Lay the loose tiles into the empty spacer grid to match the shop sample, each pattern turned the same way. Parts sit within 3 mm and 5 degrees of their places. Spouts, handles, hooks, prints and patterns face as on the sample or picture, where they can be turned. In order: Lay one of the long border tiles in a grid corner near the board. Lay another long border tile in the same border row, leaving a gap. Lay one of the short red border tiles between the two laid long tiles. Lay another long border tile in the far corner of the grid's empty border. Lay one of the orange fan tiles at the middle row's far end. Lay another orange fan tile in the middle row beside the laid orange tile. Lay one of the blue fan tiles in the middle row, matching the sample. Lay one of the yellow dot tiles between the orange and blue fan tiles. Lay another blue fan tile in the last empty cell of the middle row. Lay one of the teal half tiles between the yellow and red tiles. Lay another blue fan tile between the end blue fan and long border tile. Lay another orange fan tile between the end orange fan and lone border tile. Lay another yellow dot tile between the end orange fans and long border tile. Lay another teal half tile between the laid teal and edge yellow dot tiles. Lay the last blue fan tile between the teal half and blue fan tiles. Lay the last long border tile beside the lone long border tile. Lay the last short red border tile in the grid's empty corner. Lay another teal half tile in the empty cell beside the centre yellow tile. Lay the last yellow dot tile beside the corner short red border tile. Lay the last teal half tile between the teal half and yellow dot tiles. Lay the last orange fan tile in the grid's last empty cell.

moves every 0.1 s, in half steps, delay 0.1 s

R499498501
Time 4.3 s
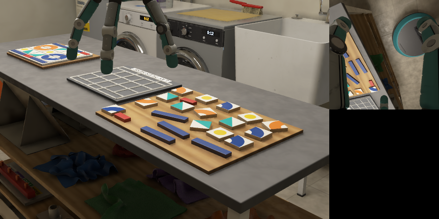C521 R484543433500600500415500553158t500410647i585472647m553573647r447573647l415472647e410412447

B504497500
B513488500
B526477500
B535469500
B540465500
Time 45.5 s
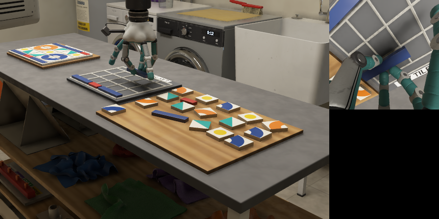C521 R480592582500600500577500564019t500481647i601467638m510514647r490514647l398467638e445450528

R477498582
R478498578
R478500575
R480502568
R482504559503498500500
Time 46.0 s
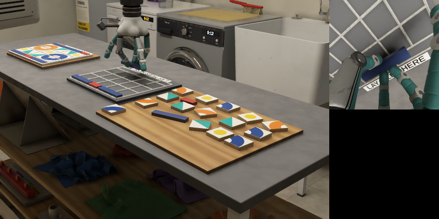C521 R473592604500600500577500564019t500481647i601467638m510514647r490514647l398467638e439461537

R487506549
R488508539
R491508528
R496508518
R498506510
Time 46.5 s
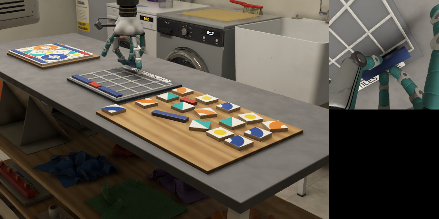C521 R469595617500600500576500565019t500481647i601467638m510514647r490514647l398467638e437471542

R499502504
hold
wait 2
R500496497
hold
R501496496
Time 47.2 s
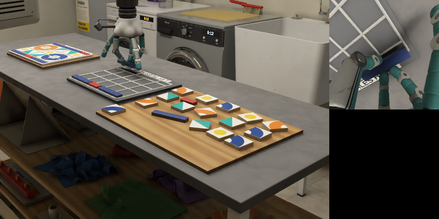C521 R469596619500600501576500565019t500481647i601467638m510514647r490514647l398467638e436473543

hold
hold
hold
R503508497500498500500
R504518499t500504498m500497499r500498499
R503520497500498500500t500501500m500499500r500499500
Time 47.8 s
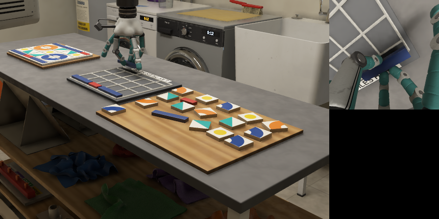C521 R469596619500600501576500565019t500481647i601467638m510514647r490514647l398467638e436474543

R501514499t500499500m500501500r500501500
R500508497r499501500
R500502497t500499500m501501500
Rr499501500
Rt500497500m503502500r498502500
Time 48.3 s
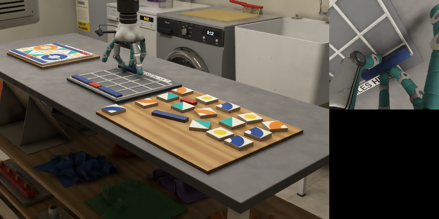C521 R470600619500600500575500566022t500480648i601467638m510515647r489515647l398467638e437477543

Rt500496500m503503500r497503500
hold
hold
R500484497
R503472494
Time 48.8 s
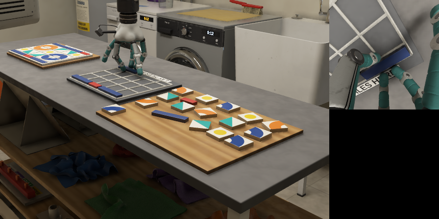C521 R470600619500600500575500566029t500476647i601467638m514518647r487518647l398467638e437477543

R509468486500502500500t500501500i505498497r500501500l496498497
R519476473500504500500t500501499i507498495m500501499l492497494
R534480458500506500500t500497499i507498495m502504499r498504499l492497493
R547482442500508500500t500493499i507498495m504506499r496506499l494498494
R557486427500508500500t500490500i505498496m506509500r494508500
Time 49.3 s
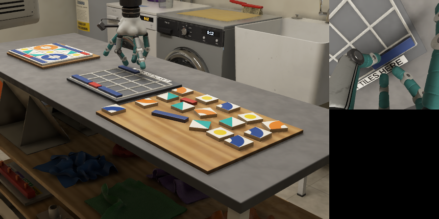C521 R473594614500600501577499564031t500476647i607465634m514519647r486519647l392465634e439469540

R564488417500508500500t500489500m507509500r493509500l498499498
R570492412500508500500i501499499
R572494413500510500500
R570498414500510500500
R569498413499508501500
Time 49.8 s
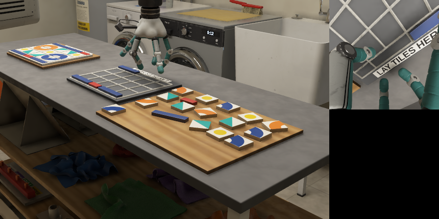C521 R491592594500600501582499558056t500463647i613463629m521529646r479529646l393465635e448460531

R569498413497508500500
R570498414499508499500
R569498413500508500500
R569498413500508500500
R570498414500508500500
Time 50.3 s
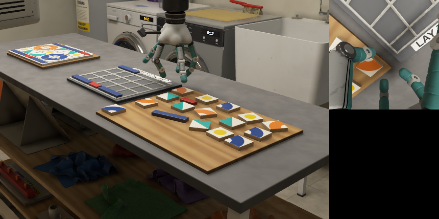C521 R509592571500600501586500551058t500463647i612463629m522530646r478530646l393465635e459456520

R569498416499508499500
R567498414499510499500
R569498413500510500500
R569500413500508500500
R569500416499508499500
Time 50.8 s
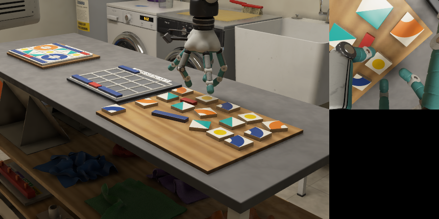C521 R528592548499600501590500544058t500463647i612463629m522530646r478530646l393465635e469456508

R567500414499508499500
R567498414500508500500
R567498414500508500500
R569500416499508499500
R567504414499508499500
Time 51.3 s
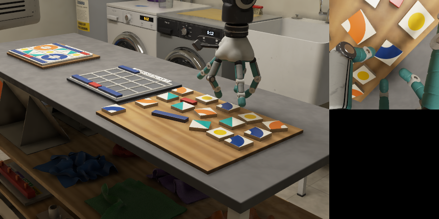C521 R546592526499600501593500538058t500463647i612463629m522530646r478530646l393465635e478460496

R566504416501508499500
R562506423501510499500
R553506431499510499500
R542506445499506499500
R529506461499506499500
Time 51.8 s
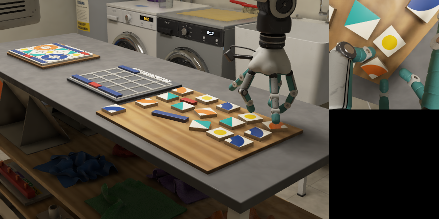C521 R564594505500600501595500530058t500463647i612463629m522530646r478530646l393465635e485470484

R516504476
R509502489
hold
hold
hold
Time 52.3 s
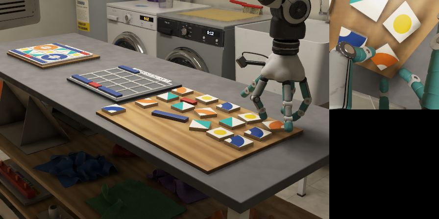C521 R569596499500600500596500527058t500463647i612463629m522530646r478530646l393465635e487474481

hold
hold
R496498501
hold
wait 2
R494512500500504500500
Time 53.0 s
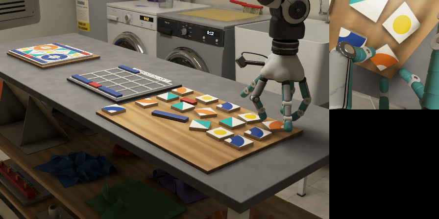C521 R569596499500600500596500527058t500463647i612463629m522530646r478530646l393465635e487474481

R493526499500508500500
R494530500
R496522499t500502500m499499500r501499500l494498495
R497512500t500505500m497497500r503497500
R497504500
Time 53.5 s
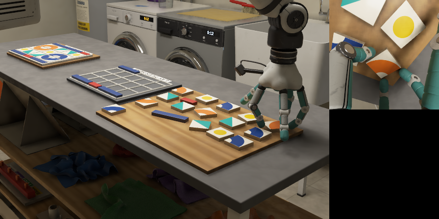C521 R568602499500600500597500524057t500463647i612463629m522530646r478530646l393465634e488478482

R497500500t500505500m497496500r503496500
Rt500500499m499499500r503496500
Rt500503499m499498499r501498499
Rt500504499i498501502m499498499l501501501
Rt500505499i496502504l502501502
Ri495502504l503501503
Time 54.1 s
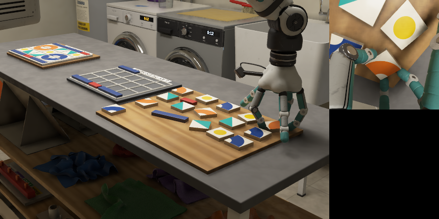C521 R568603499500600500597500524050t500467647i612463630m519527646r481527646l390464632e488479482

R497492500r501497499
R497480500i498501502m499497499l502500501
R494470503i495501504
R489468506
R481470513500498500500i498500501l504502503
